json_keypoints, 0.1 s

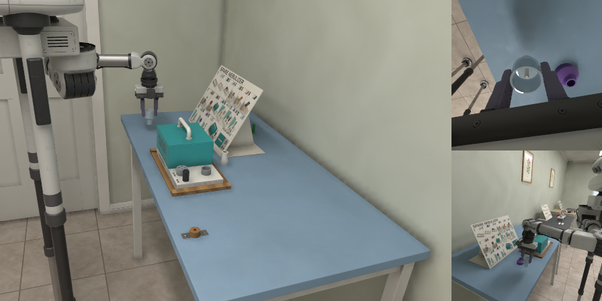R 581 255 927, 0 0 -100, 98 -18 0, 41. Base. Camera -15 -1252 1490, 50 76 -41, 85 -53 7
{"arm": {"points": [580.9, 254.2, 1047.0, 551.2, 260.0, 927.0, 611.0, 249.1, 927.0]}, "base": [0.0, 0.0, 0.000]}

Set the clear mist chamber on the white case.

{"arm": {"points": [602.2, 210.0, 1077.2, 576.9, 214.6, 957.3, 627.0, 205.5, 957.1]}, "base": [0.1, -0.1, 0.000]}
